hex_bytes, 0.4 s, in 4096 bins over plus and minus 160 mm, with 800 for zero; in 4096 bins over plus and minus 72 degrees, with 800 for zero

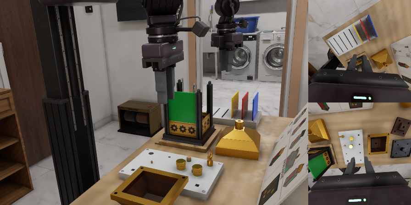R 17 169 596, 0 100 0, -47 0 -88, 28. L 245 183 971, 0 100 0, 48 0 -88, 18. Base. Camera 376, -2 29 96, 100 6 0

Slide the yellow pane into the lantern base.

7FF7FB7FE800800800BF9A197A19528007FE635CFA800800800
